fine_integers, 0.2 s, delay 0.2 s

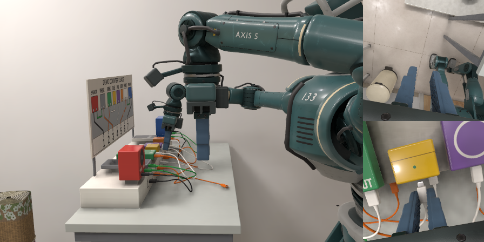R 533 -399 97, 20 0 -98, -1 -100 0, 12. L 364 330 242, 0 0 -100, 0 -100 0, 22. Base. Camera 336 993 392, 10 -99 -14, -100 -9 -3
53327,-39856,9706,-31227,128,-3235,1193,36432,32964,24161,31404,39,29,2152,0,0,0

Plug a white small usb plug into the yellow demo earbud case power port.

54382,-39812,9717,-31225,127,-3259,0,36425,32963,24170,31401,39,30,2152,-14,-1,-3
